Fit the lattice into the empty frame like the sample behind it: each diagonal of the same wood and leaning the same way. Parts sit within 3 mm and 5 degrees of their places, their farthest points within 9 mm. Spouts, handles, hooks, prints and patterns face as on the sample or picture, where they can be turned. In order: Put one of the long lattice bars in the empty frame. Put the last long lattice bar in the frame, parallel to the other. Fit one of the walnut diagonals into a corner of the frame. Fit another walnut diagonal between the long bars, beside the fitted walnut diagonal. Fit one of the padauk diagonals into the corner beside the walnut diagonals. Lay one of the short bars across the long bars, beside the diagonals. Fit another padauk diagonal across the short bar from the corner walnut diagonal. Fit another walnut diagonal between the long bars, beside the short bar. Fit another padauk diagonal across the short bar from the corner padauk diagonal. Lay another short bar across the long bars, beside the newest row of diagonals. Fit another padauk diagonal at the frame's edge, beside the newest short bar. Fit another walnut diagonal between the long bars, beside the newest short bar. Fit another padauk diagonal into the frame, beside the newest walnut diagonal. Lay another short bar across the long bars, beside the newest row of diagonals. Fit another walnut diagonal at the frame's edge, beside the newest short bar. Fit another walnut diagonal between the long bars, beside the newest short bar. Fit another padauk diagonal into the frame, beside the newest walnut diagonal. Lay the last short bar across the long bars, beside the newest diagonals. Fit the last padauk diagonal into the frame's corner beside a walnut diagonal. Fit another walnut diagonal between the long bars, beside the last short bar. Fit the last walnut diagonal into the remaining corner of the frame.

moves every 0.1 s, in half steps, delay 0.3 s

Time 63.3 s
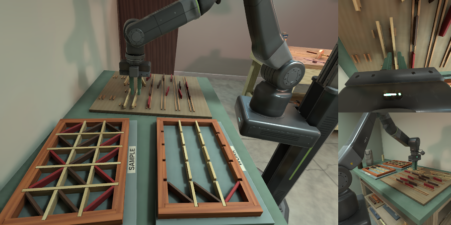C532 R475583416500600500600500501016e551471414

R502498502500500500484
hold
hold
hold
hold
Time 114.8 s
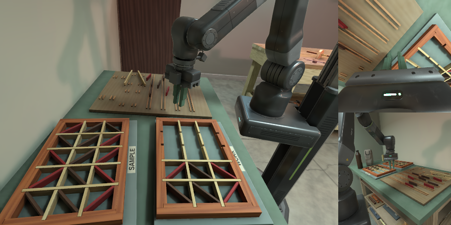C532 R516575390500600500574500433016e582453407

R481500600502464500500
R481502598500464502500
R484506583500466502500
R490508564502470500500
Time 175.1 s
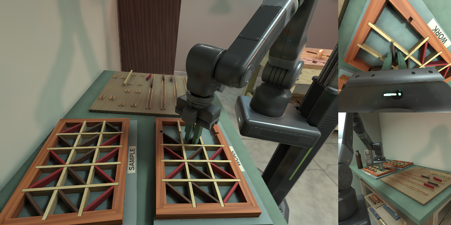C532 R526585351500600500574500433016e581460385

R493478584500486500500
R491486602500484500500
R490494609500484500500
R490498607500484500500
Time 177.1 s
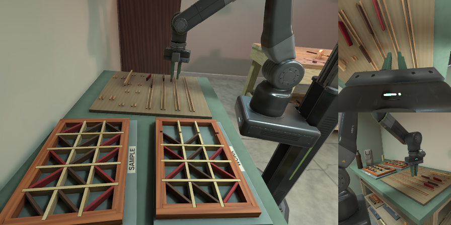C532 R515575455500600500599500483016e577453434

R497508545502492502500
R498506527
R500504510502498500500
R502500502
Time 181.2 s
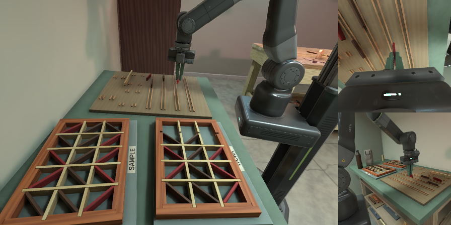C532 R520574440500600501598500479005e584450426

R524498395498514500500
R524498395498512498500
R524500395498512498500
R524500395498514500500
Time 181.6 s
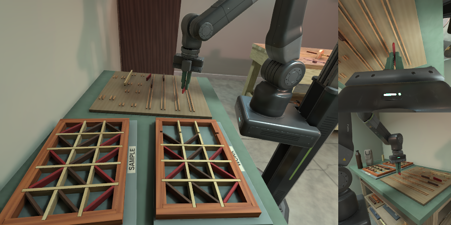C532 R525574417500600501595501468005e589448418

R524500395498514500500
R522500395498514500500
R522500393500514500500
R522502393500514498500
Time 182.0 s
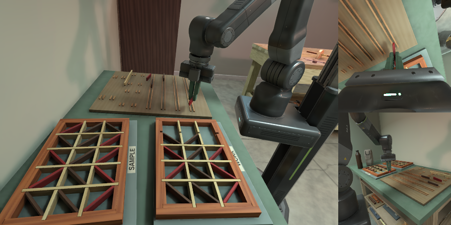C532 R531574394500600500591500459005e592448411

R523504397498514498500
R519508414498512500500
R514510433498512500500
R509510456498508500500
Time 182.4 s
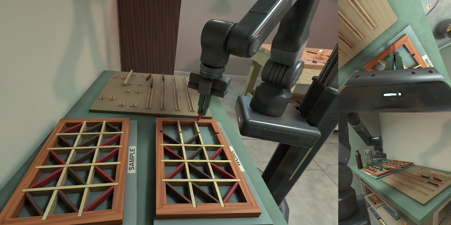C532 R536574370500600501586501449005e593450401

R506508475498504500500
R504504489
hold
R500500502
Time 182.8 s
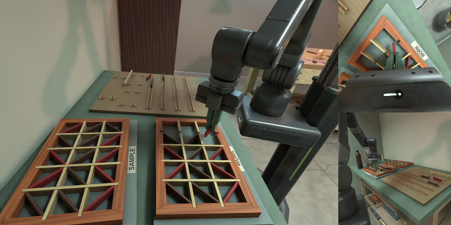C532 R539576355500600500582500442005e593453393

hold
hold
hold
R501498504
hold
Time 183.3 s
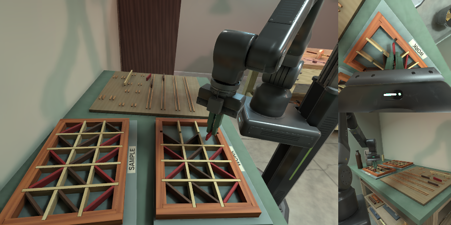C532 R540577353500600500581500442005e593453392

R501498504
hold
hold
hold
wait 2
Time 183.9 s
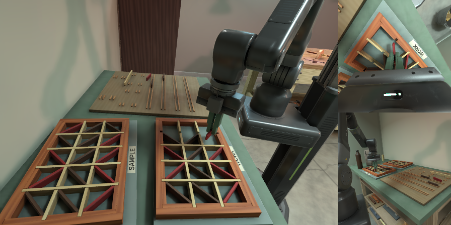C532 R540577354500600500581500442005e593453392

hold
R500518502
R500536502
R498538500
R498528498
R499514496500504500500
R501504496500508500500
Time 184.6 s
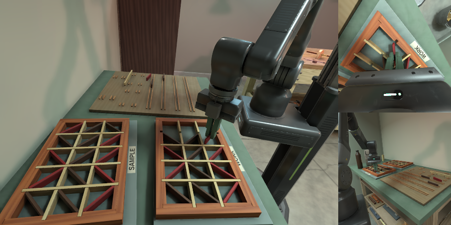C532 R540582354500600500581500442005e591454390

R503502495500514500500
R504502497500518500500
R504504499
R502506500
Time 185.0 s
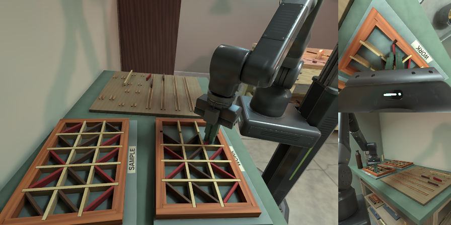C532 R539585353500600500577500437005e589456387

hold
hold
R500504502
R500500502500500500511
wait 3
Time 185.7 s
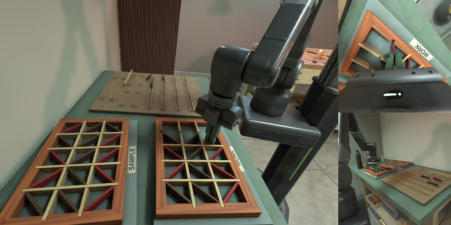C532 R540585352500600500574500433005e589456387

hold
hold
R502494502
R502476502
R499458506
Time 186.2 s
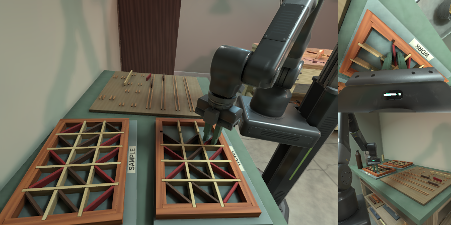C532 R540585352500600500574500433016e589456387

R483458523500496500500
R466468544500490500500
R451480564500486500500
R441486578500484500500
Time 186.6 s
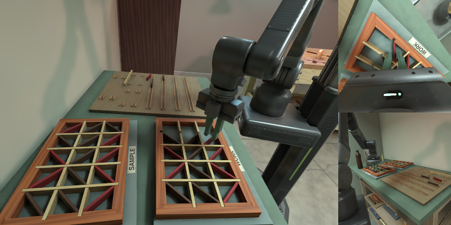C532 R539579353500600500575500433016e591454390

R438492584500484500500
R438496584500484500500
R438498582500484500500
R436500583500486502500
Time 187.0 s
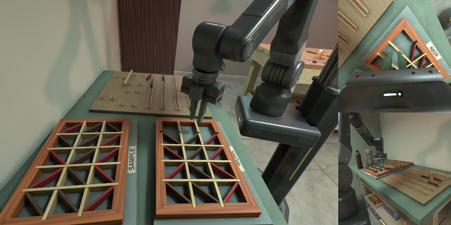C532 R528575368500600500581500442016e588453397

R436500585500486502500
R438500584502484500500
R438498582502484500500
R438498582500484502500
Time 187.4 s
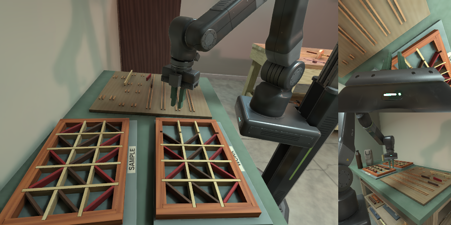C532 R513575386500600499588500452016e581454404

R438498584500484502500
R438498584500484502500
R438500582500484502500
R440500582502486500500
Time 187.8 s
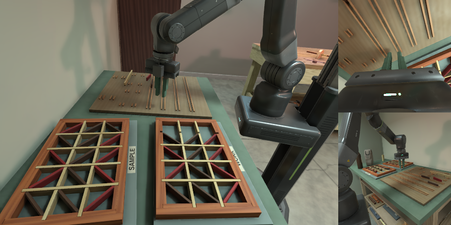C532 R499575404500600499593500463016e572457410

R438498582502486500500
R438498582500484502500
R440498582500484502500
R440500582500484500500
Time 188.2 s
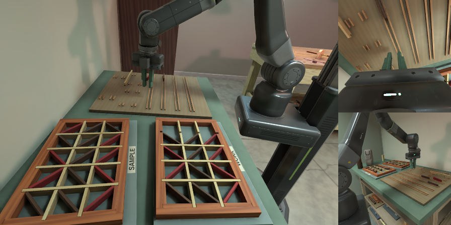C532 R485575423501600500597499474016e562462417

R438500582500484500500
R439502580500486502500
R450506566502486502500
R462508552502488502500
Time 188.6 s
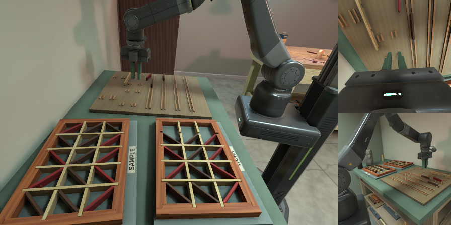C532 R471575441501600499599499487016e551469426

R475508534500492502500
R485506521
R495502509500498500500
hold
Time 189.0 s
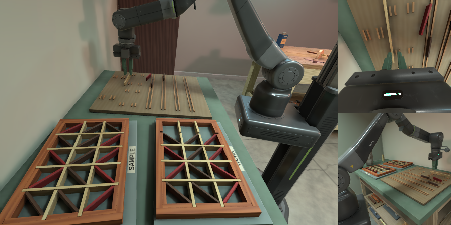C532 R460577455500600500600500496016e542478433

R502498500
hold
hold
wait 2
R504498497
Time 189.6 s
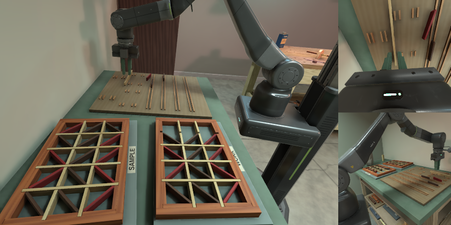C532 R459578456500600500600500498016e540481434

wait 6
R501514522
R500530542
R502534536
R501528518
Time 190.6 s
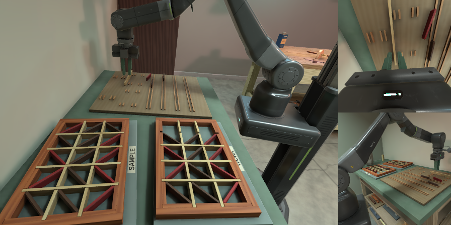C532 R459577456500600500600500498016e540480434

R503516506
hold
hold
R502498500500500500484
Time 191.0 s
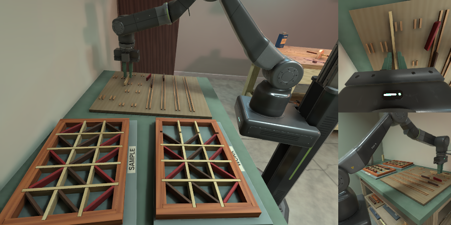C532 R459584463500600500600500498016e538484438

hold
hold
hold
hold
hold
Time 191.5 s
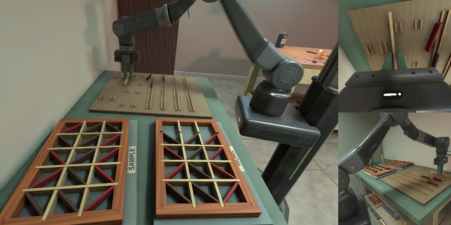C532 R459585463500600500600500498011e538484438

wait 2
R502476500
R503454495500502502500
R517452477502512500500
R531462453502524498500
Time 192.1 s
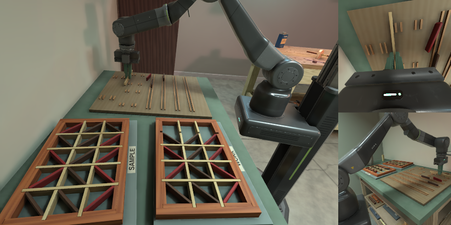C532 R459585463501600500600499498005e538484438

R544474431502532498500
R554482417502534498500
R559492412502534498500
R557496410502536498500
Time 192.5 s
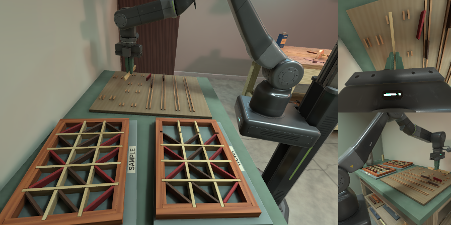C532 R463576456501600501599500485005e543478435

R557498410502536498500
R559498410502536498500
R559498410500536498500
R557498410500536498500
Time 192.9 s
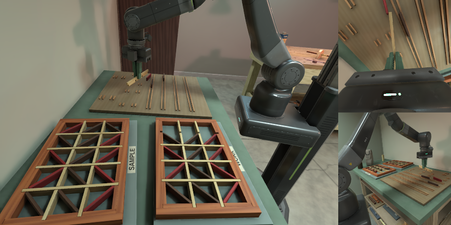C532 R475574436502600502591499459005e552469425

R557498412502536498500
R557498412502536498500
R559498412502536498500
R559498412500536498500
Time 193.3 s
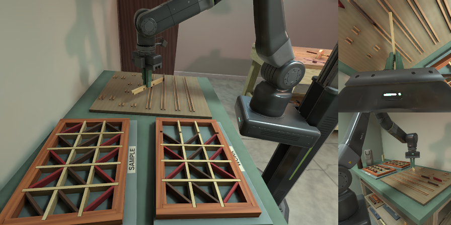C532 R488574416504600503577498436005e561463416

R557500410500536498500
R557500410502536498500
R557498410501536496500
R557498412500536498500
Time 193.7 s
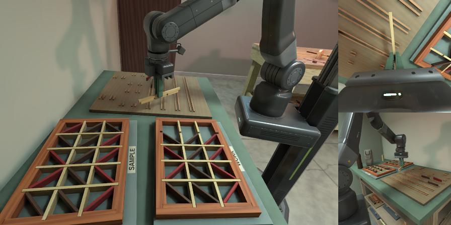C532 R500574396506600503556499417005e569459408

R557500412500536498500
R558502414500534498500
R550506428502532498500
R538510444502530498500
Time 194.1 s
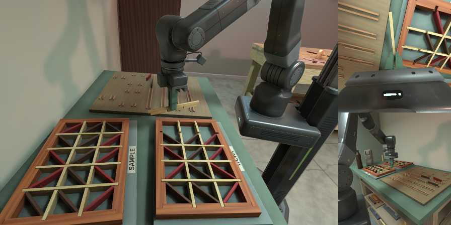C532 R513574376508600502531499405005e575458400

R525510464500520498500
R515508479498510500500
R509504491
hold
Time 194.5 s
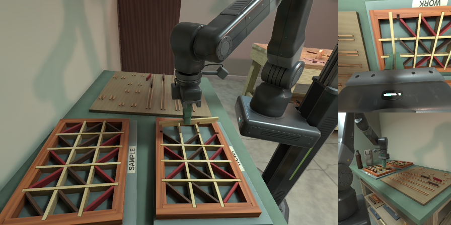C532 R522576361510599502509501400005e580458393

hold
hold
hold
hold
R499498504
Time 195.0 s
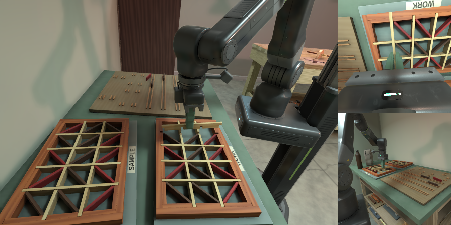C532 R524577359510599500506500400005e580458391

hold
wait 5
R502510502
R502520500
R502518500
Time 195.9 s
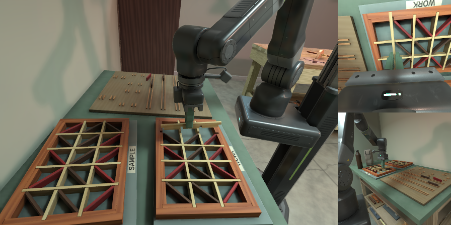C532 R523577359510599500506500400005e580458392

R502510500
R502508502
R500510502
R498508502
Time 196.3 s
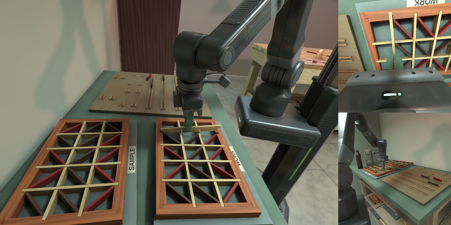C532 R523580359510600500506500400005e579459390

R494508501
R496508501501500504500
R498510502499500508500
R502512502499500508500
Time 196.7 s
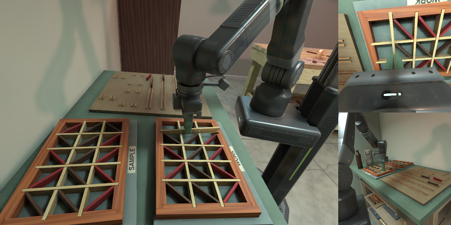C532 R523582359510599500506500400005e577460389

R502514502499500508500
R502516502499500508500
R504520501499500508500
hold
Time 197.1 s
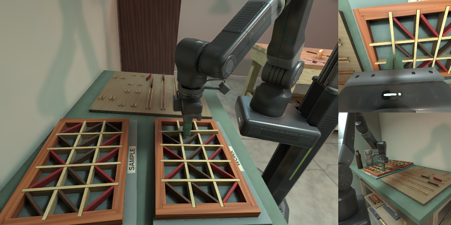C532 R522584359505600500506500400005e578460389

R504514501
hold
hold
R502508502
R500502502500502500511
R500500502
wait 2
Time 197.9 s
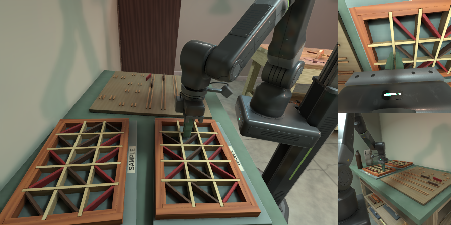C532 R523585359500600500506500400005e579460389

hold
R502498502500500500500
R502494502
R502476502
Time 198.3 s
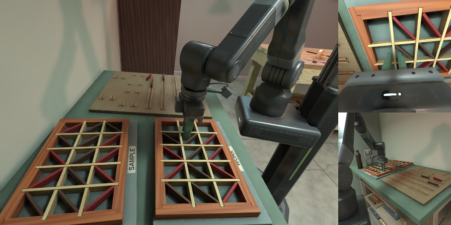C532 R522585359500600500506500400016e579460389

R501458506500498500500
R492456528500490500500
R482466551500480500500
R475478577500472500500
R470486592500470500500
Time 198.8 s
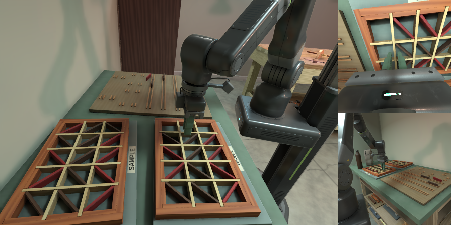C532 R523581359500600500506500400016e582458391

R469494600500470500500
R469498600500468500500
R467498600500468500500
R467498600502470500500
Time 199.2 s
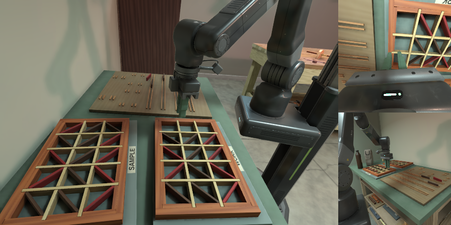C532 R517575374500600500525500403016e581455400

R469498600502470502500
R469500598500468502500
R469500598500468500500
R467498598502468500500
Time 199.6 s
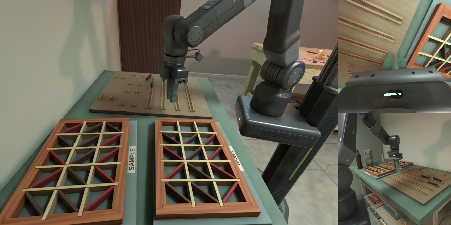C532 R509575396501600499547499412016e577454409

R467498600502468502500
R469500600500470502500
R469498598500470500500
R469498598502468500500
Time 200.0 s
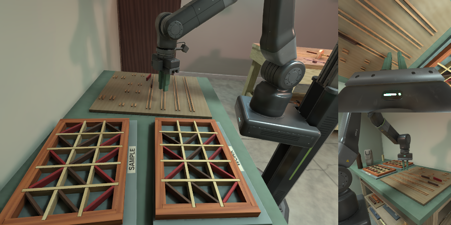C532 R502575418500600499567499426016e572456417

R469500598502468502500
R469500598500470502500
R469500598500470500500
R470502596502468500500
